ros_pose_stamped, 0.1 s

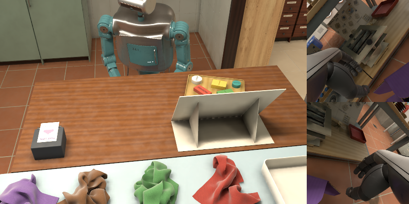R 417 -140 319, -1 0 -100, 94 -35 -1, 36, tips 15 21 125, 21 73 125, 4 73 125. L 425 139 318, -1 0 -100, -100 -5 1, 36, tips 15 -22 124, 21 -72 126, 4 -72 125. Base. Camera 1998 438 1866, -76 -15 -63, -20 98 0
right_pose: {position: {x: 0.4167, y: -0.1396, z: 0.3185}, orientation: {x: -0.821, y: -0.570, z: 0.003, w: 0.004}}
right_gripper: {position: 0.0362}
right_thumb: {thumb_x: 0.0152, thumb_y: 0.0213, thumb_z: 0.1245}
right_index: {index_x: 0.0211, index_y: 0.0725, index_z: 0.1253}
right_middle: {middle_x: 0.0038, middle_y: 0.0726, middle_z: 0.1253}
left_pose: {position: {x: 0.4249, y: 0.1393, z: 0.3181}, orientation: {x: 0.724, y: -0.690, z: -0.004, w: 0.004}}
left_gripper: {position: 0.0357}
left_thumb: {thumb_x: 0.0149, thumb_y: -0.0215, thumb_z: 0.1242}
left_index: {index_x: 0.0211, index_y: -0.0722, index_z: 0.1257}
left_middle: {middle_x: 0.0043, middle_y: -0.0722, middle_z: 0.1252}
base: {forward: 0.0000, left: 0.0000, turn_left: 0.000}

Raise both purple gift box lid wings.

right_pose: {position: {x: 0.4183, y: -0.1399, z: 0.3023}, orientation: {x: -0.822, y: -0.570, z: 0.002, w: 0.003}}
right_thumb: {thumb_x: 0.0151, thumb_y: 0.0214, thumb_z: 0.1245}
right_middle: {middle_x: 0.0038, middle_y: 0.0725, middle_z: 0.1254}
left_pose: {position: {x: 0.4260, y: 0.1397, z: 0.3017}, orientation: {x: 0.724, y: -0.689, z: -0.003, w: 0.004}}
left_thumb: {thumb_x: 0.0150, thumb_y: -0.0216, thumb_z: 0.1242}
left_index: {index_x: 0.0210, index_y: -0.0716, index_z: 0.1257}
left_middle: {middle_x: 0.0043, middle_y: -0.0721, middle_z: 0.1252}
